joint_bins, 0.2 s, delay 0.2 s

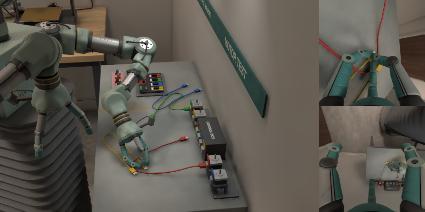R joints 113 51 -79 117 -116 139 109, 381 -245 296, 0 0 -100, 0 100 0, 142, tips 0 -82 147, 71 41 147, -71 41 147. L joints 77 32 -109 124 34 -70 -77, 503 16 15, 63 -43 -64, 53 -36 77, 6, tips 0 4 146, 13 -4 146, -14 -4 145. Torso joints 365. Base. Camera 925 -912 914, -30 78 -55, 93 36 -1

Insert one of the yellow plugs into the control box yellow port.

128 128 128 128 128 128 128 255 128 128 128 128 128 128 128 128 128 124 125 135 127 141 96 153 0 128 128 128 128 128 128 128 128 128 128 128 128 128
